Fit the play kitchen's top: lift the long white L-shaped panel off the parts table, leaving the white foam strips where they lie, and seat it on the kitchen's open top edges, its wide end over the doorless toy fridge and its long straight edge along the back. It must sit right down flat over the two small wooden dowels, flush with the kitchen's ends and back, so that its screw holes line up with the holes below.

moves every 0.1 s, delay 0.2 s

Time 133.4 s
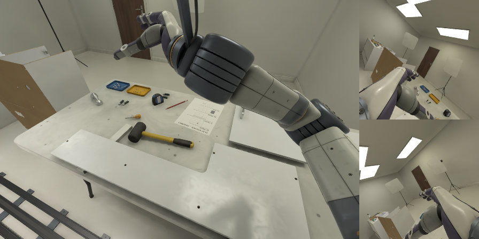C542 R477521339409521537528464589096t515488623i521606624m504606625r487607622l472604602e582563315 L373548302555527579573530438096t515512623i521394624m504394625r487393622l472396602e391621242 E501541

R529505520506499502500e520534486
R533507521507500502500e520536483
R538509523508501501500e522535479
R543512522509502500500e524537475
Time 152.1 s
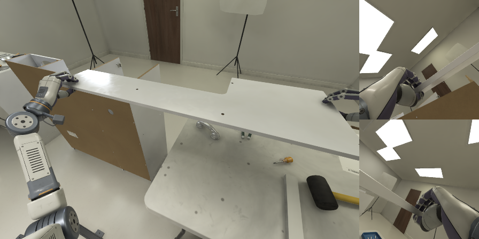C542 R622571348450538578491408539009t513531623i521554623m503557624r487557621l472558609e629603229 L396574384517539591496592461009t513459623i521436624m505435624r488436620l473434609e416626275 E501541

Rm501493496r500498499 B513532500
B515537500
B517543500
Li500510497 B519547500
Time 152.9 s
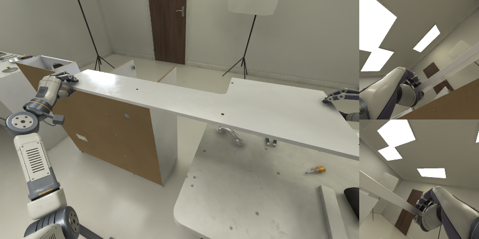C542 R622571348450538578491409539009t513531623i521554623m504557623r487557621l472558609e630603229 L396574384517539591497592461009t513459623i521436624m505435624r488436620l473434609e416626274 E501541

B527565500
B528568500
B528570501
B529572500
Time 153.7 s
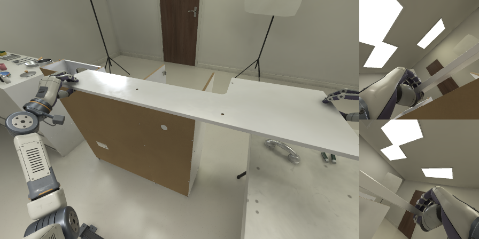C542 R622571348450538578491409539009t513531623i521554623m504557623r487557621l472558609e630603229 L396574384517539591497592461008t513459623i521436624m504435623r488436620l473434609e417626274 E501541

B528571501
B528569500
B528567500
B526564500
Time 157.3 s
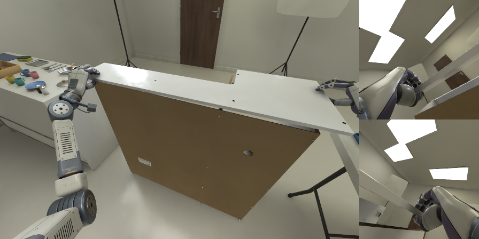C542 R638576376447533578491406534008t513531623i521554623m504557623r487557621l472558609e627598261 L411575405514534593497594466008t513459623i521436624m504435624r488436620l473434609e426622285 E501541

R505510512 L505511511
R503509506r501498500 L503511505
R501507501 L502508501
R500505498 L500506498
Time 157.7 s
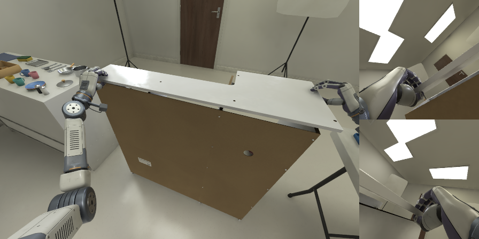C542 R641582384447533578491406533008t513531623i521554623m504557623r487557621l472558609e623592275 L415581412513534593497594466008t513459623i521436624m504435624r488436620l473434609e426620287 E501541

R499504497 L499505497
R499502498r500497499 L499504497
R500501498 L500502498
hold
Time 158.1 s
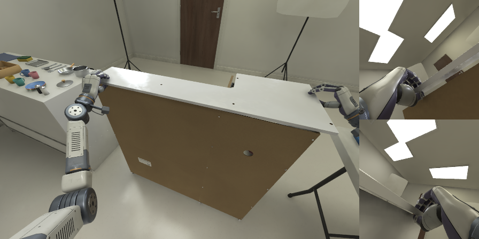C542 R641585384447533578491406533008t513531623i521554623m504557623r488557622l472558609e622592277 L415585412513534593497594467008t513459623i521436624m504435624r488436620l473434609e426621287 E501541

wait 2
R500500499t502514496i500496499m500497499r500498499 L500500499t502487495i500506498m500502499r500501500
Rt499500500i500499500m500499500r500499500 L500500499500500500500t501500500i500501500m500501500r500501500
Rt500498500i500502500m500502500r500502500l500502500 L500499499t500502500i500498500m500498500r500498500l500498500
Rt500496500i500504500m500505500r500504500l500505500 L500498499t500504500i500496500m500496500r500496500l500495500
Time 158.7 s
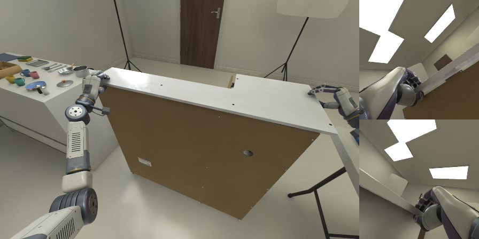C542 R642586384447533578491406533009t513532623i521554623m504557623r488557622l472558609e622592278 L415585412513533593497594467009t513459623i521436624m504434624r488435621l473434609e427621287 E501541

R500501500500500500500t501491500i500513501m500512501r500512500l500515500 L500497499t500516500i500489500m500489500r500490500l500490500
R500500500t502491500i500514501m500512501r500509500 L499497499t502520500i500491501m500493501r500493501l500494500
Rt502495500i500511501m500509501r500510500 L499497500t502516500i500497501m500498501r500497501
R500500499t501499501i500506501r500506500l500504500 L499497500t501506500i500502501m500502501
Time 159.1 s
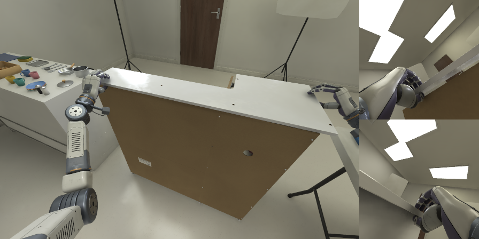C542 R642586384447533578490406533020t513526624i521560624m504563623r487563622l472565610e622591278 L415584412513533593497594467021t513466624i521430624m504429624r488430621l473428609e427621287 E501541

R501500498m500502501 L499497499
R504500496 L499497497i500501500
R509499491i500501500 L497498492
R514500485 L494499487t500499500
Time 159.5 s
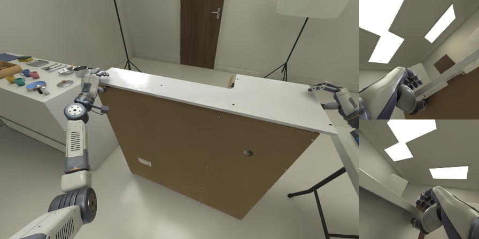C542 R642586384447533578491406533035t515521624i521572625m504572625r487573622l472574610e622592278 L415583412513533593497594467037t515480624i521428625m504427625r488427622l473425609e426621287 E501541

R517500479500500499500 L493499483
R517501475499499498500 L493498483501501500500
R511503472496497495500 L495496487501502500500
R503506469493496491500 L496494491501503500500
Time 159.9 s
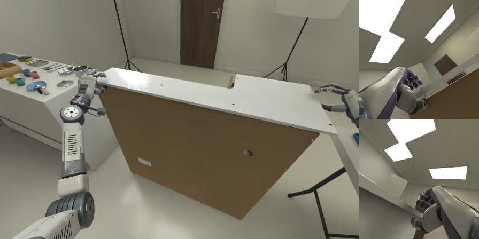C542 R646586379447533578490406533036t515521625i521572625m504572625r487573622l472575610e624591275 L413582408513533593497594467036t515479624i521428625m504428625r488427622l473425609e425623284 E501541

R495508467491495489500 L498491495501503500500
R492509466490494488500 L499491497501504501500
R491509467489494488500 L500491499501504501500
R491508469490494488500e513492467 L500492499501504501500
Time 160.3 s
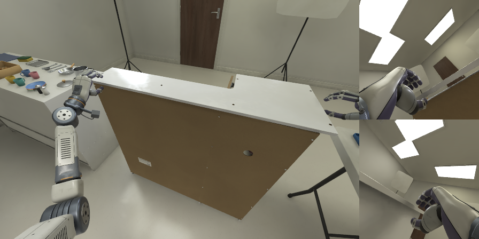C542 R648588367448545573479411540036t515521625i521572625m504572625r487573622l472575610e630592262 L411580404516532593496595468036t515479624i521428625m504428625r488427622l473425609e422624282 E501541

R493507476493495491500e509493475 L500494499501503500500
R495505484495496494500e505494484 L500496499
R498502492497498497500 L500498501
hold
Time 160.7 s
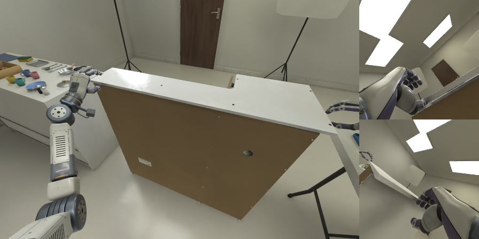C542 R645592354451562561461422549036t515521625i521572625m504572625r487573622l472575610e636589248 L412577403521531593494595470036t515479624i521428625m504428625r488427622l473425609e420622283 E501541

hold
hold
R497501502 L501501503
R493501504 L503502505
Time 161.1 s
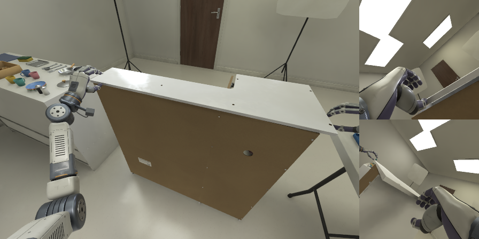C542 R645593352452564559459423550036t515521625i521572625m504572625r487573622l472575610e636588247 L412576403521531593494595470036t515479624i521428625m504428625r488427622l473425609e420622283 E501541

R490502506 L504502507
R489501506 L503501507500501501500
R489500505 L502501505
R488500505 L502501504500500500500
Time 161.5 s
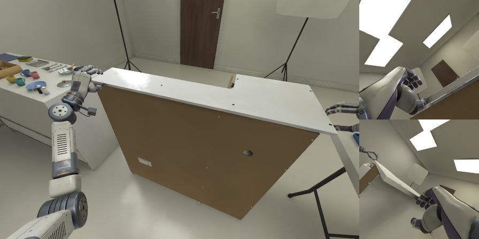C542 R642593354452564559459423550036t515521625i521572625m504572625r487573622l472575610e636589247 L412577405521531593493595470036t515479624i521428625m504428625r488427622l473425609e421621284 E501541

R486500506 L502501504
R485502506i501507502 L501501504t502499501
R485502506i502510502
R485503506i502512503 L499501503
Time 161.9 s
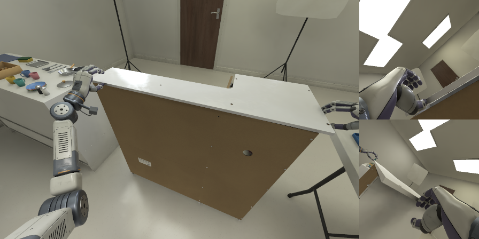C542 R638593355452564560460423550032t515521625i520565623m504572625r487573622l472575610e635590247 L413577407521531593493595470037t514480624i521428625m504428625r488427622l473425609e420621286 E501541

R485502506i503514503
R486502506i503515503 Lt501499500
R487501505i503515502
R488501505i503515501
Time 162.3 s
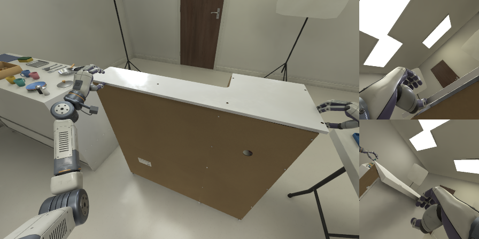C542 R635593357452564560460423550033t515521625i520567625m504572625r487573622l472575610e635590246 L413577407521531593493595470036t515479625i521428625m504428625r488427622l473425609e421620286 E501541

R490501504i502516501 L499501502
R492500503i502516501 L500501503
L501501505t500500499
Ri502516501 L502501507
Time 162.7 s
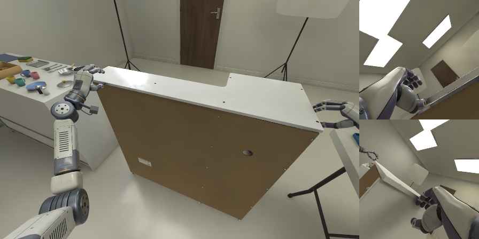C542 R633594358451564560460423550035t515521625i521570625m504572625r487573622l472575610e635591246 L413577407521531593493595470036t515479625i521428625m504428625r488427622l473425609e421620286 E501541

Ri502517501 L502501509
L503502509
Ri502517501 L503502509t502498500
Ri502518501 L503502509t503497500
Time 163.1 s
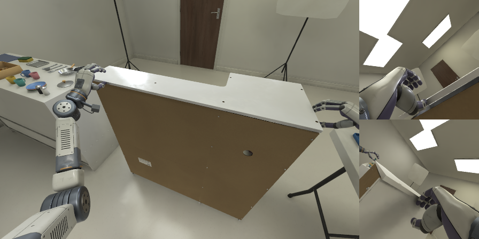C542 R633594358452564560460423550035t515521625i521570625m504572625r487573622l472575610e635591246 L414576410521531593493595470038t514481624i521428625m504428625r488427622l473425609e421619288 E501541

L503503508
Ri502519501 L503503507
L502504506t504496500
Ri502519501 L502504506t505496501
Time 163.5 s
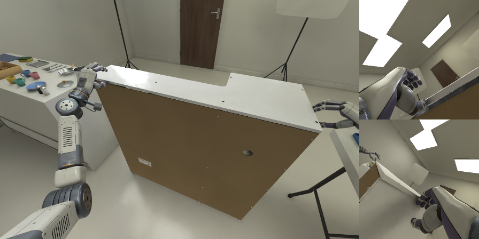C542 R633594358452564560460423550035t515521625i521570625m504572625r487573622l472575610e635591246 L415576412521531593493595470037t513480624i521428625m504428625r488427622l473425609e422618290 E501541

Ri502519501 L501504506
Ri502520501 L501503505t503498500
R496498502 L502504506t502498500
R499498501 L502505507
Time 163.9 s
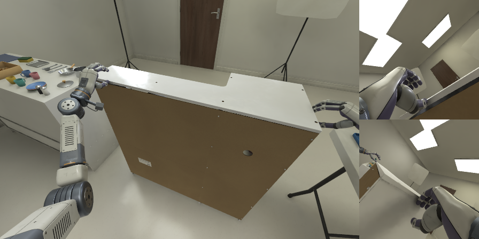C542 R633594358452564560460423550035t515521625i521571625m504572625r487573622l472575610e635591247 L415577413521531593493595470036t515479625i521428625m504428625r488427622l473425609e423617291 E501541

R503497500i503520501 L502506508
R506497499
R508495498 L503505507
R510493497i501514500 L503505507t501494499
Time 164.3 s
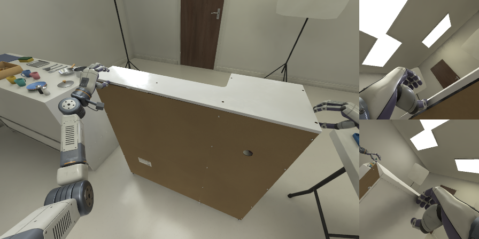C542 R634594357452565559459424550037t515521625i522575626m504572625r487573622l472575610e635591247 L416577414521531593493595469039t516481625i521428625m504428625r488427622l473425609e424617292 E501541

R511493497i500512500
R507499498i499502500 Lt500491499
R504503501i498487500 L504503507
R502503502i498485499 L504503506t500490499
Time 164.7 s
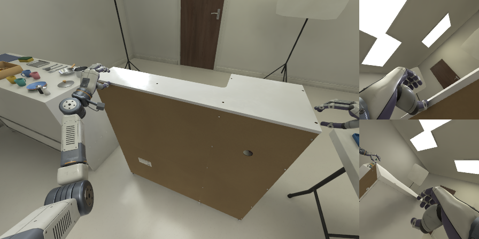C541 R638592356452564560459423549044t515521625i523589626m504572625r487573622l472575610e636589247 L416578415521532592493595469040t516483625i521428625m504428625r488427622l473425609e424617292 E501541

Ri499488499 L502502503t501489499
L500501499t501488499
L499499496
L498496495
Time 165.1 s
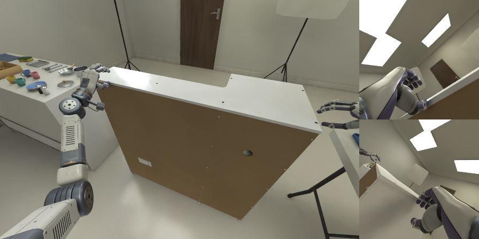C542 R638592355452564559459423550036t515521625i521573625m504572625r487573622l472575610e636589246 L416579413521532592493595469038t515480625i521428625m504428625r488427622l473425609e424617291 E501541

L498497496t501494499
L499499498t500503500
L500501499t499507501
hold
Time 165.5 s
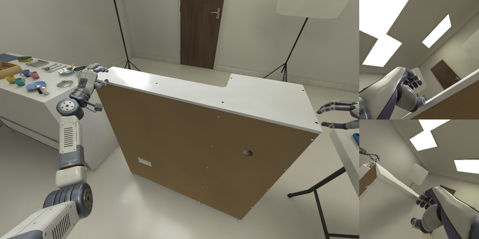C542 R638592355451564559459423550036t515521625i521573625m504572625r487573622l472575610e636589246 L415578412521531593493595470028t516471624i521428625m504428625r488427622l473425609e423618290 E501541

hold
Lt500502500
L500499500
L501496501498500501500
L503491502495500501500
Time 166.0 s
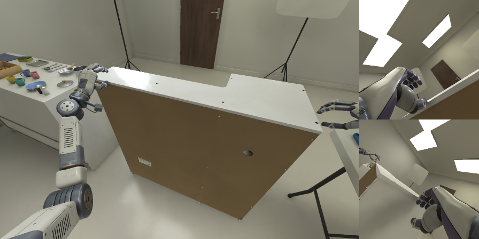C542 R638592355452564559459423550036t515521625i521573625m504572625r487573622l472575610e636589246 L415578412521531593493595470036t515478625i521428625m504428625r488427622l473425609e423618289 E501541

L508486506492501502500
L514484512488503503500
L521487522485504504500
L525492528484505504500
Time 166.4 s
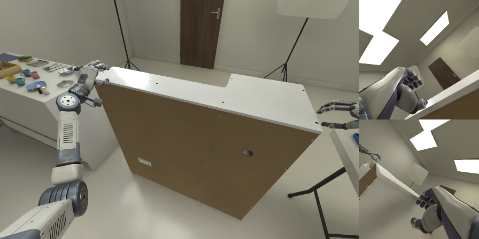C542 R638592355452564559459423550036t515521625i521573625m504572625r487573622l472575610e636589246 L418574413521538590491592463036t515479624i521428625m504428625r488427622l473425609e421616290 E501541

L526498530485505504500
L522502528487504504500
L516506525489502503500
L510509521492500503500
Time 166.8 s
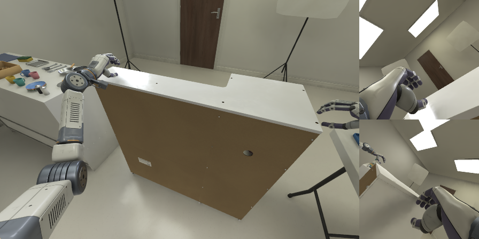C542 R638592355452564559459423550036t515521625i521573625m504572625r487573622l472575610e636589246 L427572424524558578483582445036t515479624i521428625m504428625r488427622l473425609e420604301 E501541

L506510515495500502500
L504510509497500501500
L502509504
L500509501
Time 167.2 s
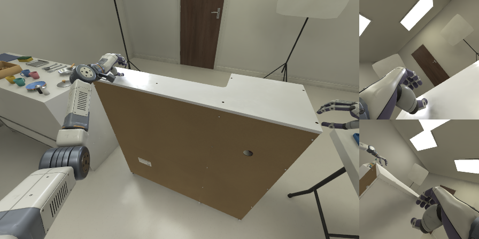C542 R638592355452564559459423550036t515521625i521573625m504572625r487573622l472575610e636589246 L431576431523566571479575437036t515479624i521428625m504428625r488427622l473425609e423594307 E501541

L500507500
L500507501
hold
Lt500505501
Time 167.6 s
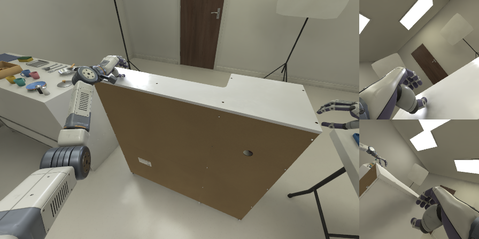C542 R638592355452564559459423550036t515521625i521573625m504572625r487573622l472575610e636589247 L431578432523566571480575437033t515476624i521428625m504428625r488427622l473425609e423594308 E501541

Lt500507501
L500504501
Lt499509501
hold
Lt499510501
Lt499511501
Lt499512501
R502499500t500488500i500511500m500512500r500512500l500512500 L499502500t500525500i500488500m500488500r500488500l500488500
R505497499t500484500i500515500m500516500r500513500l500516499 L499498498t500533499i500484500m500484500r500484500l500484500
R510494496i500513500r500513500 L497491495t500535498
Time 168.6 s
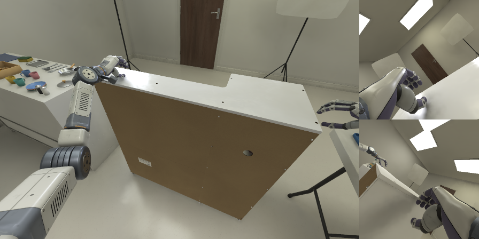C542 R638592355451564559459423550036t515521625i521573625m504572625r487573622l472575610e636589247 L431578432523566571480575437033t515475624i521428625m504428625r488427622l473425609e423594308 E501541

R515491494 L496485491t500532497
R517488489 L493481486t500526496
R516485483 L489478480499499501500t501517496
R511482474e506491479 L483478472500498500500t500501499
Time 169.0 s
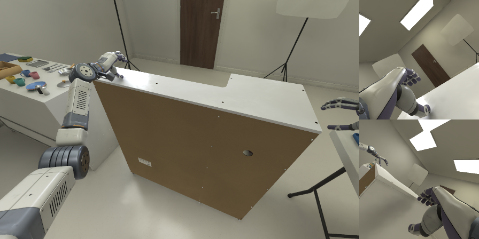C542 R642590354451564559459423550066t515506625i521588626m504588625r487588622l472590609e637587247 L431574430523566571480575437072t516499624i521412625m504412625r488412622l473409609e422594308 E501541

R505479466e505494470 L480481464500498500500t499485503
R499477461e502500465 L477487459500497500500t499482503
R497476459e498506466 L475489457500497500500t499486502
R497477458 L474491457500497500500t500493501
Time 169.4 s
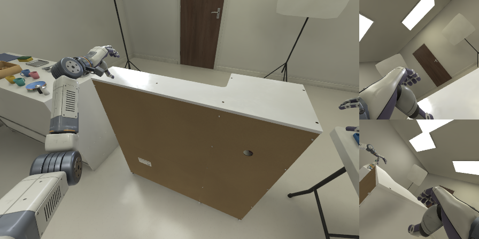C542 R647583344452564560459423550068t515505625i521588626m504588625r487589622l472590609e639584239 L425566419521567571481574436082t516509622i521412625m504412625r488411622l473409609e416598303 E501541

R497477458 L474491458499497500500
R498480464 L478492463e484511482
R498485474 L484493473500498500500t500499500
R499492486 L491497485
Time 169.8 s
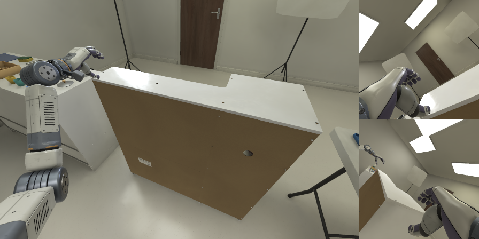C542 R645574328452564560459423550068t515505625i521588626m504588625r487589622l472590609e637588226 L415562402517567572484574435068t515495625i521412625m504412625r488411622l473409609e408605294 E501541

R500497494 L496499494
L499500499
R500500500
hold
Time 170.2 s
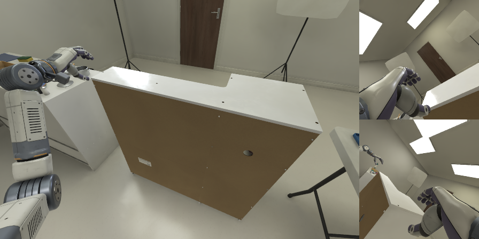C542 R645570320452564560459423550068t515505625i521588626m504588625r487589622l472590609e636590223 L410560394516567573485574435067t515494625i521412625m504412625r488411622l473409609e405607290 E501541

hold
hold
hold
hold
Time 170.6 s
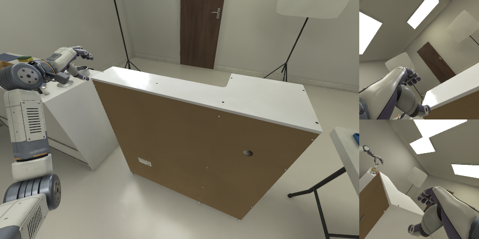C542 R645570320452564559459423550068t515505625i521588626m504588625r487589622l472590609e636590223 L410560394516567573485574435067t515494625i521412625m504412625r488411622l473409609e405606291 E501541

hold
hold
hold
hold
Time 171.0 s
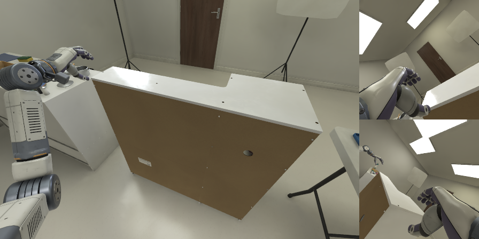C542 R645570320452564559459423550068t515505625i521588626m504588625r487589622l472590609e636590223 L410560394516567573485574435067t515494625i521412625m504412625r488411622l473409609e405606291 E501541

done
